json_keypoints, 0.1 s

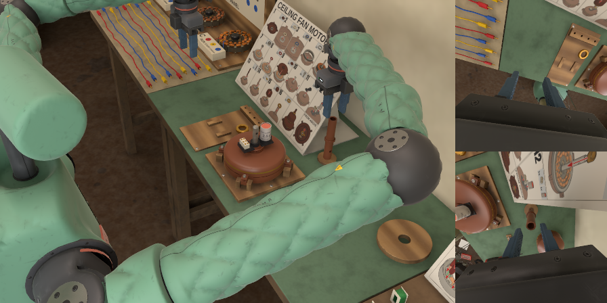R 805 90 169, 0 0 -100, 100 -2 0, 37. L 586 504 198, 0 -1 -100, 7 -100 0, 50. Camera 59 -757 963, 35 68 -65, 89 -46 -1
{"right": {"points": [805.8, 90.1, 288.6, 776.8, 90.5, 168.8, 833.8, 89.2, 168.5]}, "left": {"points": [586.8, 504.4, 317.7, 588.9, 469.0, 197.9, 584.0, 538.7, 197.5]}}

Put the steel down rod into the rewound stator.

{"right": {"points": [806.3, 90.3, 278.2, 777.3, 90.7, 158.3, 834.3, 89.4, 158.0]}, "left": {"points": [587.1, 504.3, 317.5, 589.1, 468.9, 197.7, 584.3, 538.5, 197.3]}}
